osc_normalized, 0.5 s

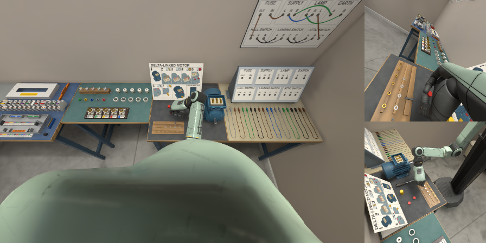R 548 205 113, 0 1 -100, 4 100 1, 0, tips 22 43 129, 25 68 132, 8 53 80, -13 49 72. Base. Camera 92 21 914, 46 15 -88, 31 -95 0

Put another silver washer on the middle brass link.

[0.386, -0.512, 0.332, -0.010, -0.005, -0.405, 1.00, 0.000, 0.000, 0.000, 0.000, 0.000, 0.000, 0.000, 0.000, 0.000, 0.000, 0.000, 0.000, 0.000, 0.000, 0.000]
